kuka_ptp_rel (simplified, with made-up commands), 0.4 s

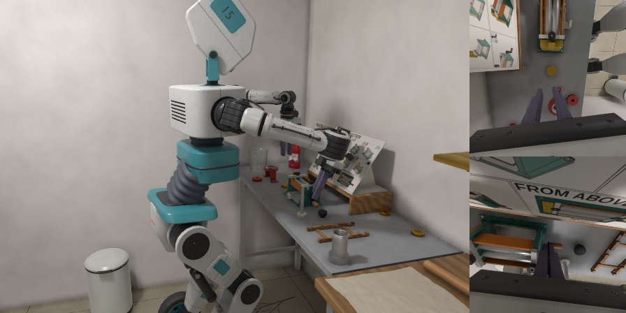R joints 70 36 -79 83 -86 99 59, 422 -184 49, -38 9 -92, -21 -98 0, 3. L joints 93 28 -91 91 -87 90 -29, 487 110 156, 0 -1 -100, -100 4 0, 26. Torso joints 273. Base. Camera -432 -1195 536, 43 87 -24, 90 -45 -1

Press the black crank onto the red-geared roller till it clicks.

R: PTP_REL {A1 0.17, A2 -1.06, A3 -0.02, A4 -0.48, A5 0.01, A6 0.07, A7 0.76}
R: GRIP(17.9)
L: PTP_REL {A1 -0.04, A2 0.34, A3 0.02, A4 0.30, A5 0.00, A6 -0.06, A7 -0.04}
SET_base({forward -0.1, left -0.4, turn_left -0.07})
